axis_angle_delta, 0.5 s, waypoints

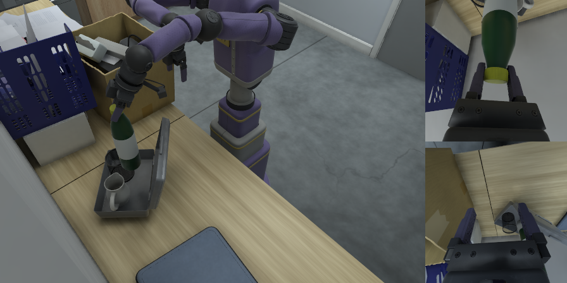R 273 -58 278, 0 0 -100, 0 100 0, 68. L 556 50 354, 43 -25 -87, 50 86 0, 34. Camera 791 701 971, -44 -49 -75, -75 66 1

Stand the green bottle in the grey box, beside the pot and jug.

right position: 0.0 0.0 0.0; rotation: -0.48 -0.88 0.01 0.1
left position: -0.1 0.4 -6.9; rotation: 0.87 -0.50 0.04 0.5; gripper: 2.3
